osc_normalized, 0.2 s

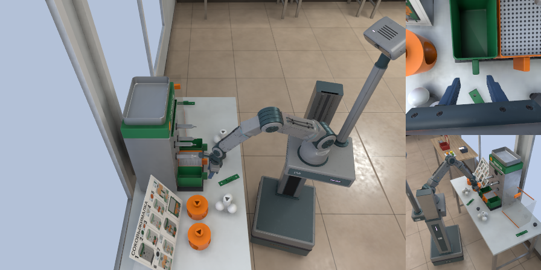R 233 -540 121, 7 -23 -97, -96 -28 0, 51. Base. Camera 1153 -323 1547, -63 -17 -76, -26 97 -1

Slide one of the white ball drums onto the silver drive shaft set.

[0.132, 0.190, 0.079, 0.080, 0.026, 0.191, -0.30, 0.000, 0.000, 0.000]
